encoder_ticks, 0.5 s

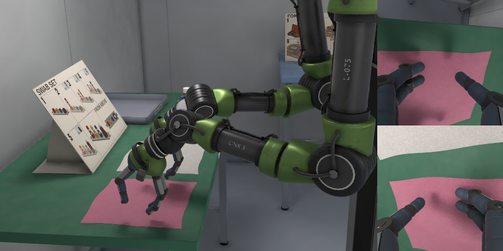R joints -15 -19 116 -29 -47 -145, 458 -179 49, 27 -5 -96, -95 17 -28, 48, tips 0 -33 145, 12 32 146, -12 32 147. L joints -33 -7 106 -25 -48 -150, 491 14 51, 27 -5 -96, 94 -18 28, 48, tips 0 33 146, 12 -32 147, -12 -32 147. Torso joints 666. Base. Camera 336 1028 595, 2 -94 -33, -100 -1 -4
1878,1832,3367,1718,1509,400,48,0,-33,145,12,32,146,-12,32,147,1676,1969,3251,1767,1507,342,48,0,33,146,12,-32,147,-12,-32,147,666,0,0,2048

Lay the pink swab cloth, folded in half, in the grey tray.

1875,1834,3314,1685,1549,446,48,0,-33,145,12,33,147,-12,32,147,1679,1966,3203,1753,1556,364,48,0,33,146,12,-33,147,-12,-32,147,666,0,0,2048
